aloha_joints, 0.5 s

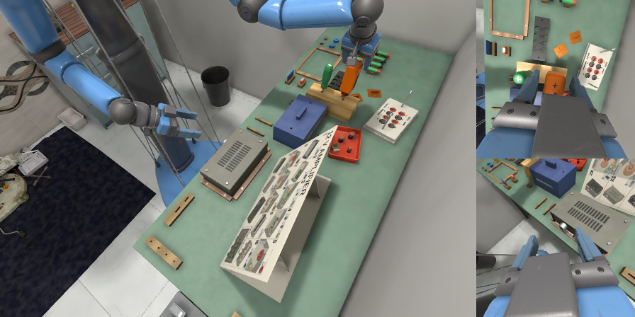R joints 1 -41 120 54 -52 -76, 290 -75 157, 52 64 -57, 77 -63 0, 76. L joints 9 35 68 -23 -98 76, 630 386 232, 1 39 -92, 100 -2 0, 62. Torso joints 816. Base. Camera 785 -396 780, -39 39 -83, 80 59 -9
[0.150, 0.605, 1.189, -0.402, -1.711, 1.325, 0.66, 0.018, -0.717, 2.092, 0.950, -0.916, -1.331, 0.81, 0.816, 0.000, 0.000, 0.000]

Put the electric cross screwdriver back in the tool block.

[0.149, 0.623, 1.262, -0.410, -1.797, 1.289, 0.66, 0.019, -0.717, 2.092, 0.950, -0.916, -1.331, 0.81, 0.816, 0.000, 0.000, 0.000]
